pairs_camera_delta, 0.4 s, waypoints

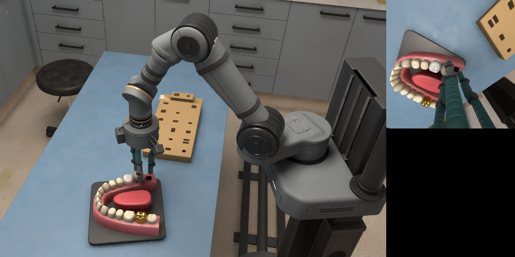R -156 132 1282, -6 77 64, 17 -63 76, 35. Base. Camera 1869, 5 -77 -64

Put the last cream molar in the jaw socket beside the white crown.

position x=+0 y=+8 z=+7 rotation rx=-0.2 ry=+0.2 rz=-0.2 grip=-4 | base forward=+0 left=+0 turn_left=+0.0
